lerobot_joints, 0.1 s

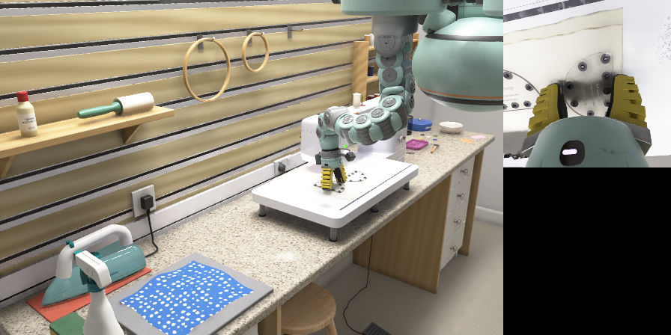R joints -8 -4 -30 33 -64 -36 -30, 405 34 116, -17 0 -99, 0 100 0, 64. Torso joints 716. Camera -384 1354 724, 62 -71 -34, -75 -66 -2
{"j1.pos": -7.8, "j2.pos": -4.3, "j3.pos": -29.8, "j4.pos": 33.2, "j5.pos": -63.7, "j6.pos": -36.1, "j7.pos": -29.9, "grip.pos": 73, "t1.pos": 716.5}

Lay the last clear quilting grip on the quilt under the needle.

{"j1.pos": -6.2, "j2.pos": -4.4, "j3.pos": -29.7, "j4.pos": 32.8, "j5.pos": -62.8, "j6.pos": -35.7, "j7.pos": -29.8, "grip.pos": 69, "t1.pos": 716.5}
